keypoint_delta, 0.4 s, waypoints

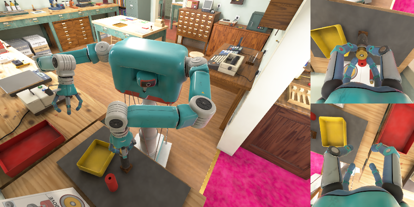R -388 492 489, -9 93 -35, -51 26 82, 58, tips 0 -36 123, 35 0 123, 0 35 123, -35 0 123. L -108 551 320, -1 100 2, 95 0 30, 32, tips 0 22 124, 24 0 123, 0 -24 123, -24 0 123. Base. Camera 1595, 3 67 74, 100 -5 0

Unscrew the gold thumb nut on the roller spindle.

R500500500502499496498501504t500500500i500500500m500500500r500500500 L499500500474499503528500497t500493500i492500500m500505500r508500500 B500500500
